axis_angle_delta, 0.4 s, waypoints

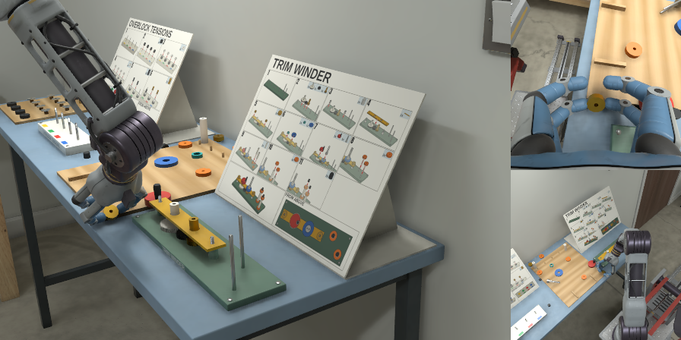R 134 -368 844, 72 1 -70, 13 -98 12, 19, tips 18 -18 131, 18 18 131, -18 20 132, -18 -20 132. Base. Camera -1006 -37 1335, 81 -47 -35, -51 -86 -4

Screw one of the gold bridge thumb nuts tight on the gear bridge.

position: -2.6 -2.5 3.7; rotation: 0.49 0.82 -0.29 21.2; gripper: 1.9; thumb: 0.0 0.1 0.0; index: 0.0 0.0 0.0; middle: 0.0 -0.6 -0.3; ring: 0.0 0.6 -0.2
base: 0.0 0.0 0.0
